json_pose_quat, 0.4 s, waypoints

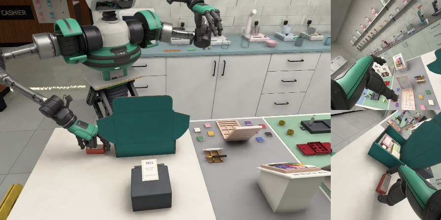R 380 -296 890, -4 -3 -100, 58 81 -5, 84, tips 15 12 125, 21 107 124, 4 113 124, -10 40 66, -22 39 60. L 491 189 1271, 42 -7 -91, -89 16 -42, 96, tips 15 12 123, 23 -106 124, 6 -106 125, -10 -40 66, -21 -39 60. Base. Camera 1084 -457 1485, -67 51 -54, 60 80 0
{"right": {"position": [0.380, -0.296, 0.890], "rotation": [0.012, -0.304, -0.952, 0.020], "gripper": 0.084, "thumb": [0.015, 0.012, 0.125], "index": [0.021, 0.107, 0.124], "middle": [0.004, 0.113, 0.124], "ring": [-0.010, 0.040, 0.066], "little": [-0.022, 0.039, 0.060]}, "left": {"position": [0.491, 0.189, 1.271], "rotation": [0.139, -0.628, 0.748, -0.165], "gripper": 0.096, "thumb": [0.015, 0.012, 0.123], "index": [0.023, -0.106, 0.124], "middle": [0.006, -0.106, 0.125], "ring": [-0.010, -0.040, 0.066], "little": [-0.021, -0.039, 0.060]}, "base": [0.000, 0.000, 0.000]}

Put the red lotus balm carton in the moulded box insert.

{"right": {"gripper": 0.053, "thumb": [0.017, 0.028, 0.125], "index": [0.022, 0.106, 0.124], "middle": [0.004, 0.101, 0.127]}}
